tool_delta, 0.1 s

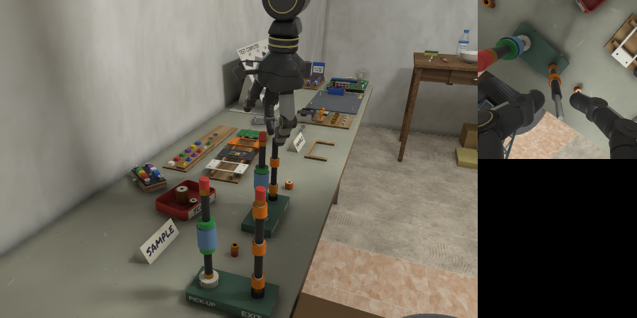R 82 291 750, -3 100 7, -26 -7 96, 30, tips 0 -28 175, 30 122 159, 0 26 178, -30 124 157. Camera 499, 0 43 90, 100 0 0

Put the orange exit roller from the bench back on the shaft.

R501503463500500500501t500499500i500503498m500500500r500500500
